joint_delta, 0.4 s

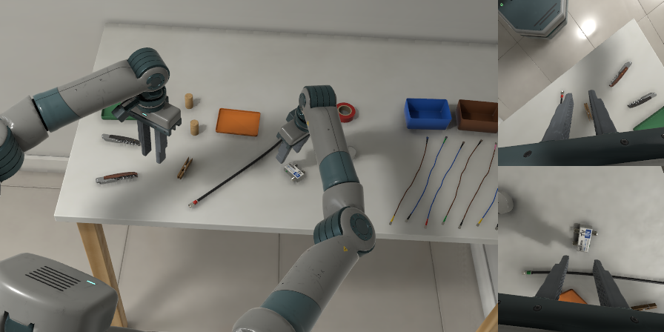R joints 67 36 -48 56 -114 88 151, 799 -399 65, 20 16 -97, -64 77 0, 46. L joints 94 1 -85 63 92 -99 30, 679 -65 206, -3 3 -100, 54 84 1, 30. Torso joints 702. Camera -272 -227 1383, 61 -4 -79, -2 -100 4

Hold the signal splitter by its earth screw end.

R490499499497497488498500 L492470482470480496091500
